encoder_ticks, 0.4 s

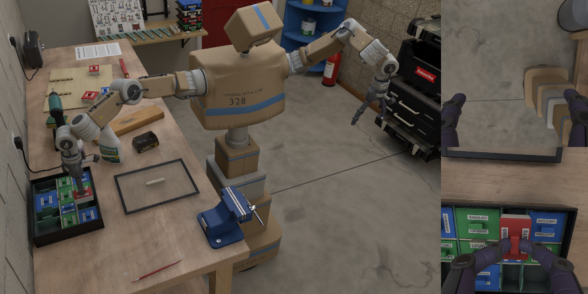R joints -42 122 -24 44 -40 64 83, 250 -764 995, 0 -1 -100, 100 1 0, 5, tips 0 -11 145, 0 11 146. L joints 142 20 -145 68 -84 54 -153, 440 356 1148, 0 0 -100, 0 -100 0, 126, tips 0 75 146, 0 -74 147. Torso joints 501. Base. Camera 1299 -693 1965, -70 33 -63, 40 92 2
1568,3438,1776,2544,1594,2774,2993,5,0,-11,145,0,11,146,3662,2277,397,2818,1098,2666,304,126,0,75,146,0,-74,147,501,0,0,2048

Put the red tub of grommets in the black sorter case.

1559,3420,1798,2562,1600,2738,2999,0,0,11,133,0,-20,128,3662,2276,397,2818,1097,2666,305,126,0,75,146,0,-74,147,501,0,0,2048
